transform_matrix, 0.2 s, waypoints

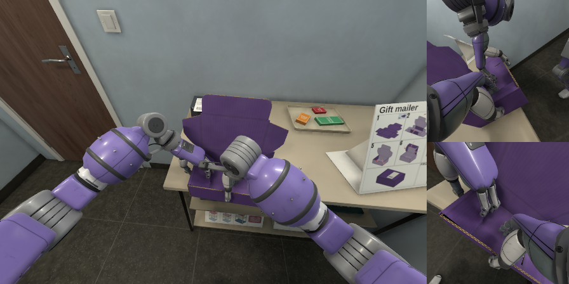R 410 -18 859, -36 2 -93, 93 -5 -36, 68, tips 16 21 124, 21 105 125, 2 103 128, -12 107 122. L 467 102 870, 0 0 -100, 1 100 0, 44, tips 15 -37 123, 21 -95 125, 6 -97 124, -10 -38 59. Base. Camera 147 8 1359, 70 6 -71, 9 -100 0
right matrix: 0.054 0.932 -0.358 0.410 0.999 -0.051 0.018 -0.018 -0.002 -0.359 -0.933 0.859; gripper: 0.068; thumb: 0.016 0.021 0.124; index: 0.021 0.105 0.125; middle: 0.002 0.103 0.128; ring: -0.012 0.107 0.122
left matrix: -1.000 0.008 0.002 0.467 0.008 1.000 0.002 0.102 -0.002 0.002 -1.000 0.870; gripper: 0.044; thumb: 0.015 -0.037 0.123; index: 0.021 -0.095 0.125; middle: 0.006 -0.097 0.124; ring: -0.010 -0.038 0.059
base: 0.000 0.000 0.000

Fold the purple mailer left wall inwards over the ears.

right matrix: 0.052 0.913 -0.404 0.405 0.999 -0.047 0.021 -0.018 0.000 -0.404 -0.915 0.849; gripper: 0.067; thumb: 0.015 0.023 0.124; index: 0.021 0.106 0.124; middle: 0.002 0.103 0.129; ring: -0.012 0.106 0.122
left matrix: -1.000 0.013 0.000 0.465 0.013 1.000 -0.005 0.099 0.000 -0.005 -1.000 0.867; gripper: 0.029; thumb: 0.017 -0.042 0.122; index: 0.022 -0.089 0.125; middle: 0.005 -0.090 0.125
base: 0.000 0.000 -0.001
